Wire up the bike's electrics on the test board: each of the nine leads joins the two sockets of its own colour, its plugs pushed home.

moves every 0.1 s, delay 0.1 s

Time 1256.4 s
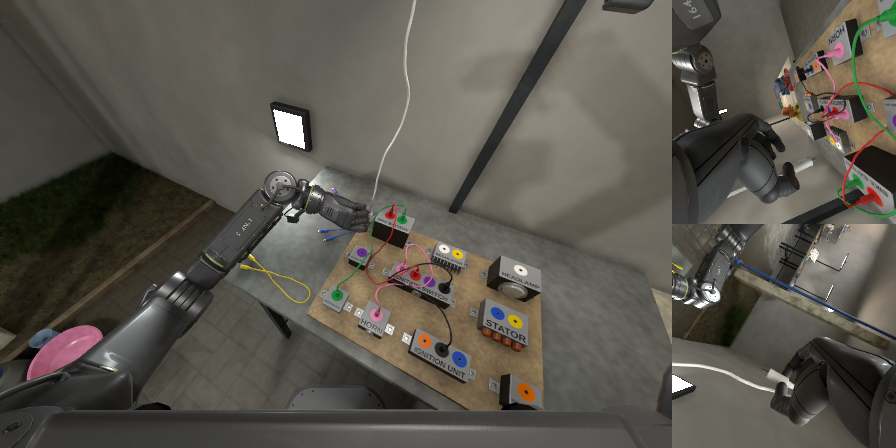C551 R524501338469533589405498467000t515530589i515548591m505538553r491536547l482535542e612523273 L517603340576545547445505584008t514475591i515446592m505464562r492466555l482467550e427605287 E500550

L513509510
L513504509
L511501507
L508500504
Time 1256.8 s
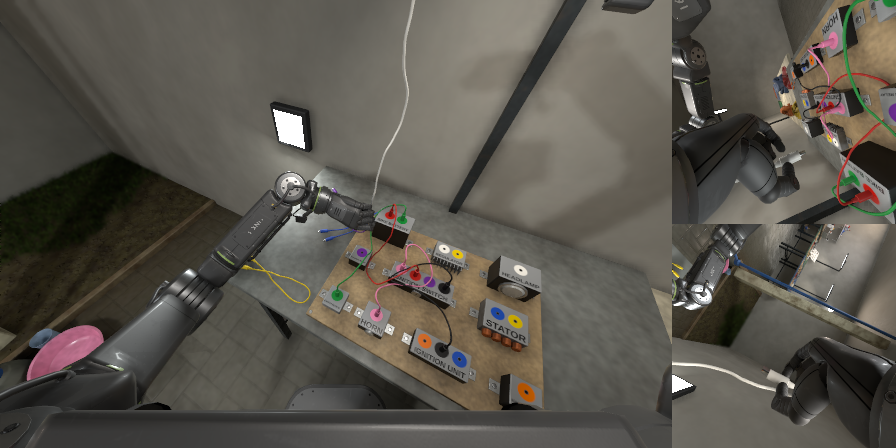C551 R524501338469533589405498467000t514530590i516548591m505538553r491536547l482535542e612523273 L522605344576545547446505584008t514475591i515446592m505464562r492466555l482467550e431605289 E500550

hold
hold
hold
hold
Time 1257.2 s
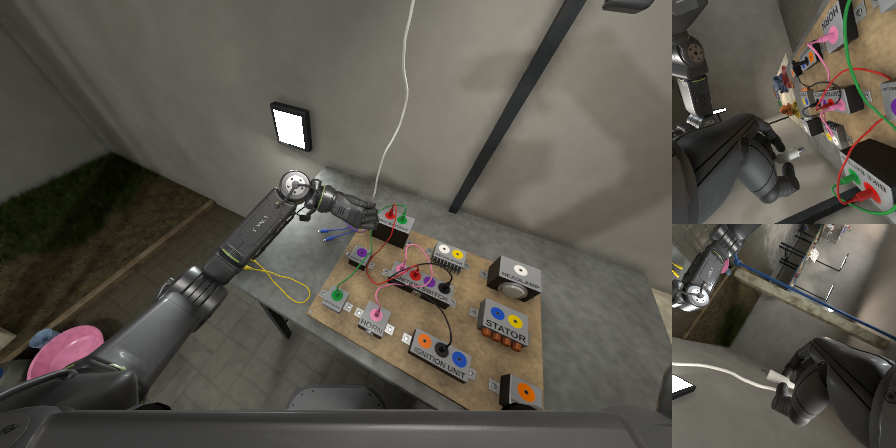C551 R524501338469533589405498467000t514530590i516548591m505538553r491536547l482535542e612523273 L523605344576545547445505584008t514475591i515446592m505464562r492466555l482467550e432604290 E500550

hold
hold
L498499499
hold
hold
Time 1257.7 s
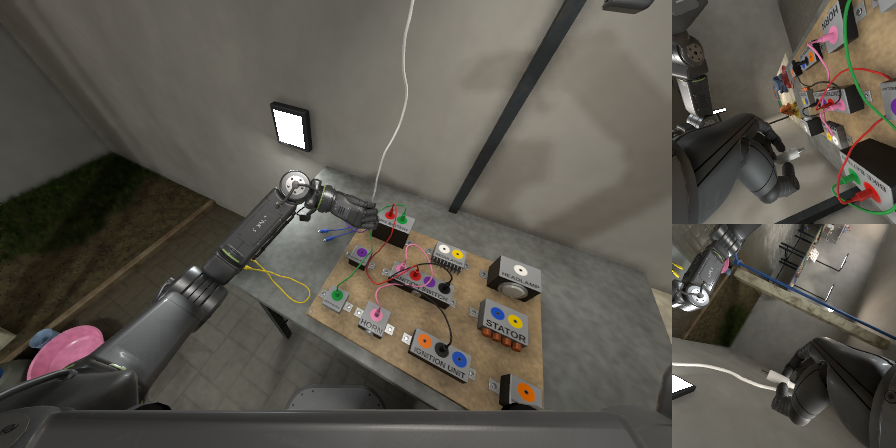C551 R524501338469533589405498467000t514530590i516548591m505538553r491536547l482535542e612523273 L523605344576545547445505584008t514475591i515446592m505464562r492466555l482467550e432604290 E500550

hold
R500499499 Lt500497500i500503500
Lt500495500i500505500
hold
Li500505500
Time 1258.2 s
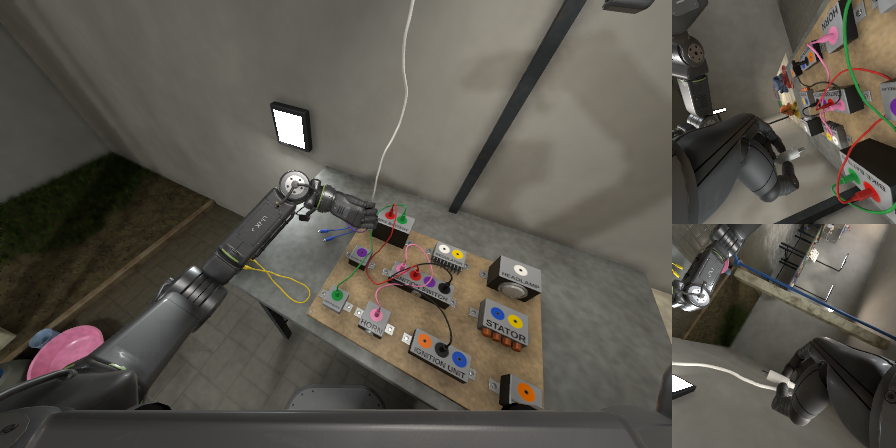C551 R524501338469533589405498467000t514530590i516548591m505538553r491536547l482535542e612523273 L523605344576545547445505584003t514472591i515449592m505464562r492466555l482467550e432604290 E500550

Lt501501499i501503499
Lt501494496i502508495m500500498r500500498l501500498
L499498498t502488492i503513491m500500497
R501500499 Lt502485491i503513491r500500497
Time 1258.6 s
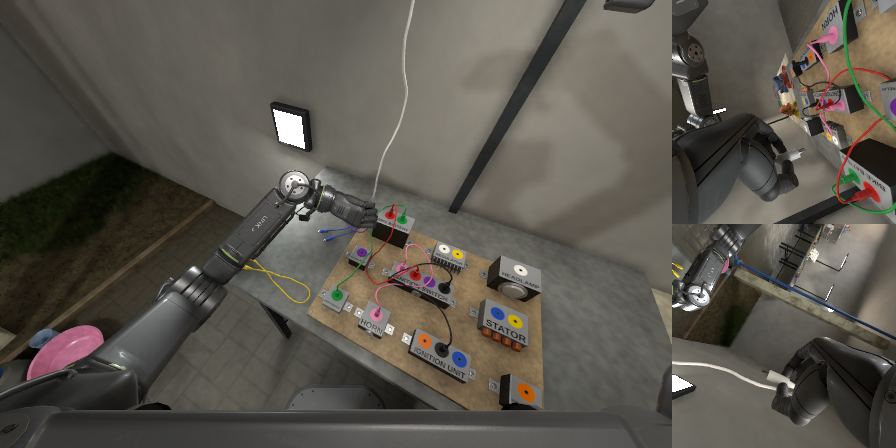C551 R524501338469533589405498467000t514530590i516548591m505538553r491536547l482535542e612523273 L523605344576545547445505584001t515471590i516452591m505464561r492466555l482467549e432604290 E500550

R508502502 L499496499t502485492i503514492m500500497l501500498
R518505507 L499494499m500500497r500500498
R533509514 L500490499r500500498l500500498
R546512521 L500487499i503514492m500500497r500500498l500500498
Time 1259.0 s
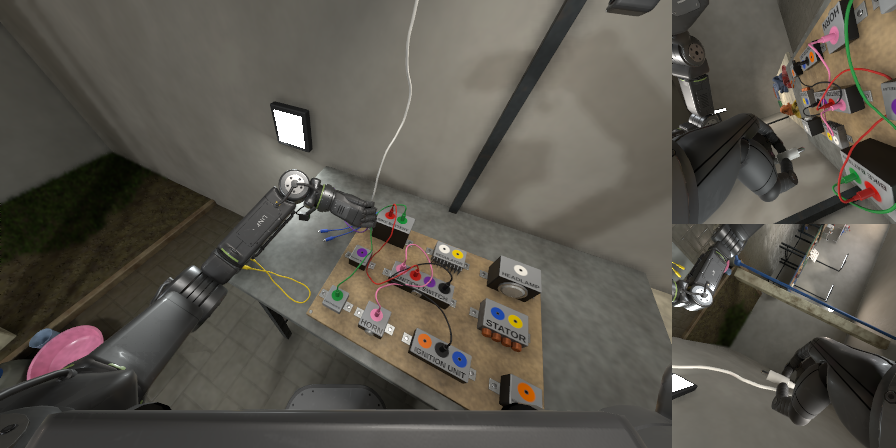C551 R528502339468533589406498467000t513530590i516548591m505538553r491536547l482535542e614526272 L523604344576545547445505584000t515471589i515452591m505464558r492466552l483467547e432604290 E500550

R550513522 L500485499
R546512520 L499486499m500500497r500500498l500500498
R530508513
R515504506 L498495498
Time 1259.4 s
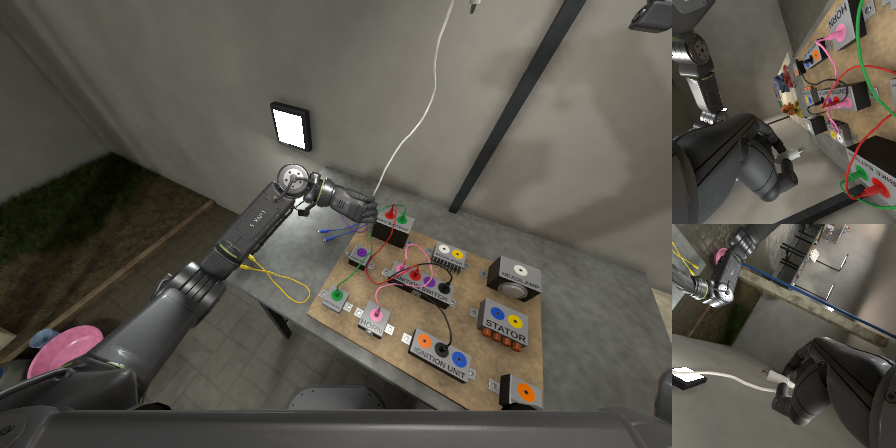C551 R544507346468533589406498467000t513530590i516548591m505538553r491536547l482535542e618533269 L523600344576545547445505584000t515471590i515452591m505464554r492466550l482467545e432602292 E500550

R503501501t504515491 Lm500499499r500499498l500499499
hold
L499499499
hold
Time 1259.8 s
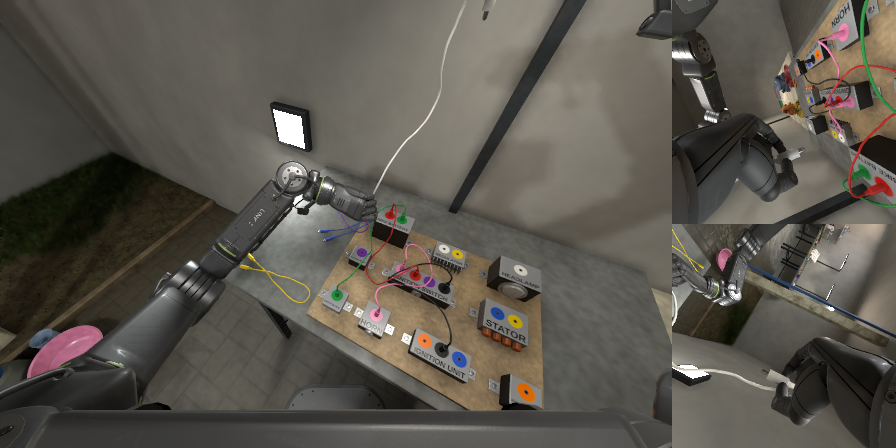C551 R546507348468533589406498467000t514530590i516548591m505538553r491536547l482535542e618533269 L523599344576545547445505584001t515471590i515452591m505463553r492465548l482466544e432602292 E500550

hold
Lr499499499l500499499
R497499498
R496499498
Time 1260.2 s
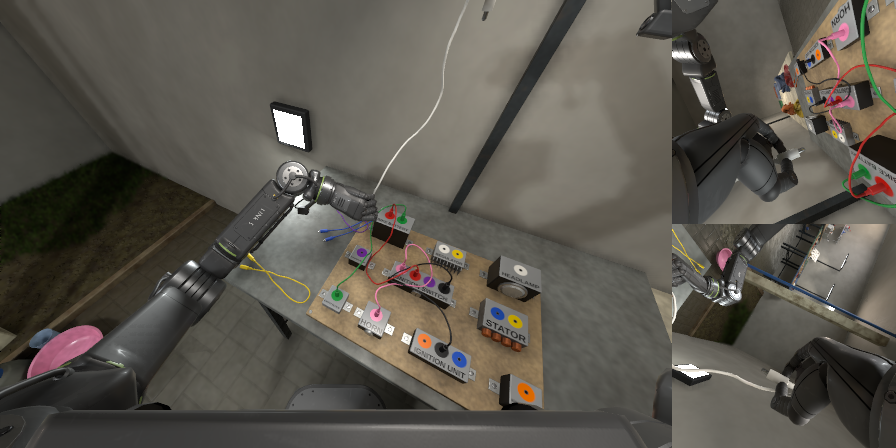C551 R546507348468533589406498467000t515530590i516548591m505538553r491536547l482535542e618533269 L523599344576545547445505584001t515471590i515452591m505463553r491465547l482465543e432602292 E500550

hold
hold
hold
B500499500
B498494496
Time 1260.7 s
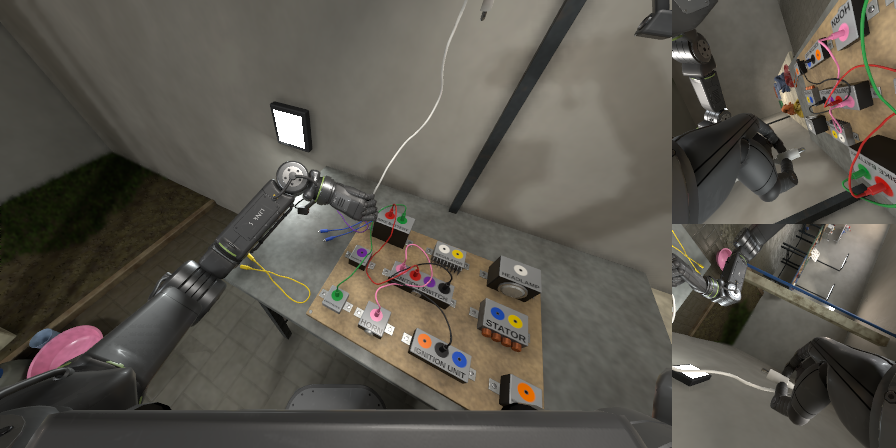C551 R546507348469533589405498467000t515530590i516548591m505538553r491536547l482535542e618533269 L523599344576545547445505584001t515471590i515452591m505463553r491465547l482465543e432602292 E500550

B493484488
B488471479
B483460471
R510499495 B479452465
